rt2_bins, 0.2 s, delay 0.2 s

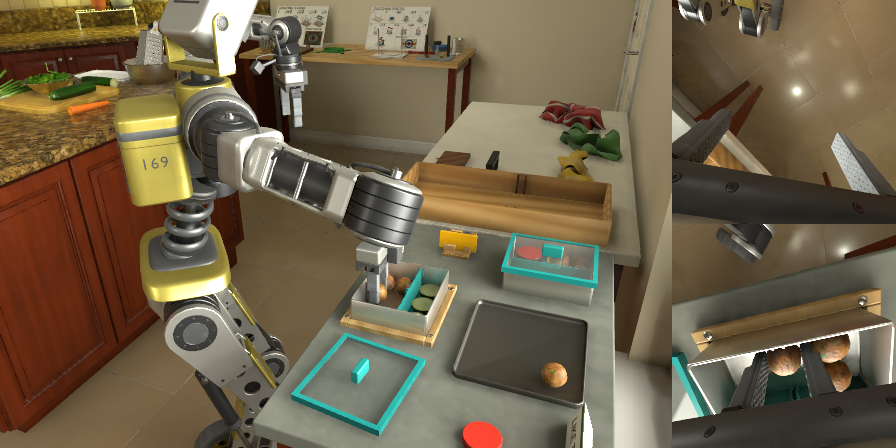R 298 -224 31, 0 0 -100, 67 74 0, 34. L 274 296 250, 0 0 -100, 0 100 0, 110. Base. Camera -46 -1061 637, 27 85 -45, 95 -32 -4

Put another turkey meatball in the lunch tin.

0 133 133 128 128 128 128 177 128 128 128 128 128 128 0 128 128 128
